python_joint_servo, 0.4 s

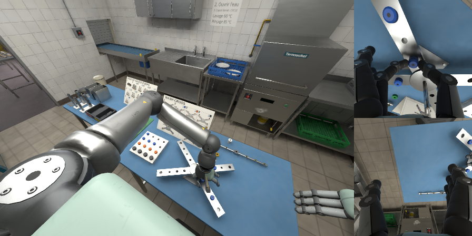R joints 139 62 -133 131 -78 17 62, 396 -324 335, 0 0 -100, 0 100 0, 126, tips 0 -75 145, 23 74 147, 0 74 147, -23 74 147. L joints 81 19 -112 108 -64 -17 112, 405 38 90, 3 -7 -100, -44 90 -8, 17, tips 0 19 145, 23 -78 145, 0 -16 146, -23 -85 143. Torso joints 914. Base. Head 30 43. Camera 126 40 785, 63 37 -69, 50 -86 0
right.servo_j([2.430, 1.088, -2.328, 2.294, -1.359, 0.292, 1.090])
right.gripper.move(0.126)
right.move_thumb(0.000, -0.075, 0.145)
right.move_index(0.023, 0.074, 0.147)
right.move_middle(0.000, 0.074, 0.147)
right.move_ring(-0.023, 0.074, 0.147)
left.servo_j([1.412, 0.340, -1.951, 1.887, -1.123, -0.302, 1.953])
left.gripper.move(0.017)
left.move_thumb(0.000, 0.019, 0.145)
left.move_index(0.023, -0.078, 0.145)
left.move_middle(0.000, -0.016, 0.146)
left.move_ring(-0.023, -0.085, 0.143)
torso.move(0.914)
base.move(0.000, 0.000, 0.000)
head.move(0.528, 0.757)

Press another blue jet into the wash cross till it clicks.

right.servo_j([2.431, 1.088, -2.328, 2.293, -1.359, 0.293, 1.090])
left.servo_j([1.404, 0.354, -1.954, 1.900, -1.104, -0.321, 1.945])
left.gripper.move(0.000)
left.move_thumb(0.000, -0.007, 0.132)
left.move_index(0.023, -0.081, 0.144)
left.move_middle(0.000, 0.021, 0.125)
left.move_ring(-0.023, -0.091, 0.139)
